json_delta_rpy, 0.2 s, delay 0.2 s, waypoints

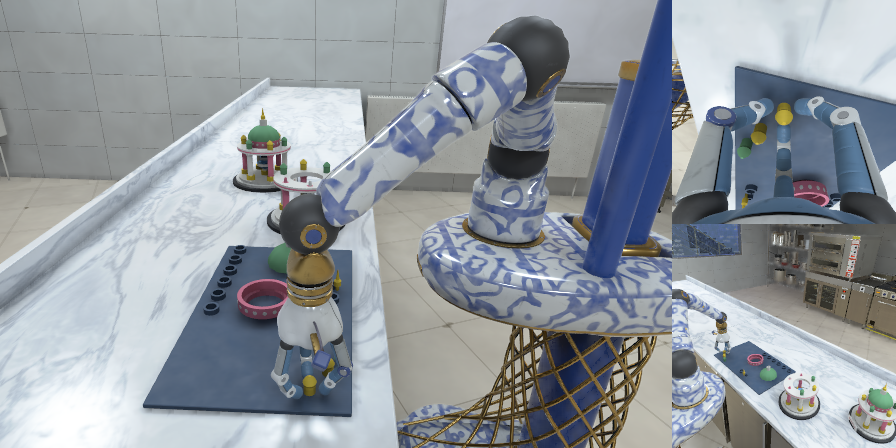R 428 342 27, 0 0 -100, 96 -29 0, 29, tips 0 -22 147, 19 11 146, -20 11 147. Base. Camera 389 849 509, 1 -91 -41, -100 -2 2

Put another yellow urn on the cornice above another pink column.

{"arm": {"position": {"x": 0.1, "y": 0.1, "z": 0.1}, "rotation": {"roll": -0.2, "pitch": -0.2, "yaw": 0.0}, "grip": 0.10, "thumb": {"thumb_x": 0.0, "thumb_y": 8.6, "thumb_z": 0.0}, "index": {"index_x": -5.8, "index_y": -3.1, "index_z": 1.1}, "middle": {"middle_x": 8.1, "middle_y": -4.8, "middle_z": 0.2}}, "base": {"forward": 0.1, "left": 0.6, "turn_left": 0.0}}
